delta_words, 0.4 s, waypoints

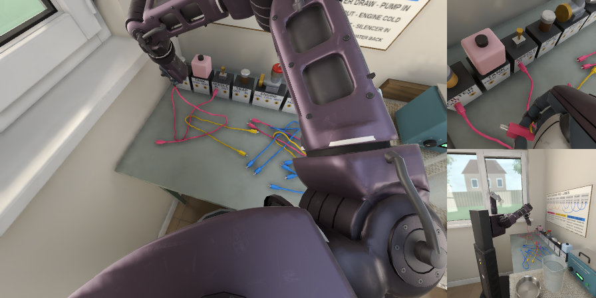R -172 355 448, -55 79 27, 83 54 14, 1, tips 12 31 90, 16 50 91, 5 38 52, -8 36 47, -19 36 43. Base. Head -19 62. Camera 521, 0 88 47, 100 0 0

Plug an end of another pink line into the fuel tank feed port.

R right 35 down 115 away 59 cw 23 tipleft 8 close 1t503510495i502490495m500500500r500500500l501499500 B500500500 E501500
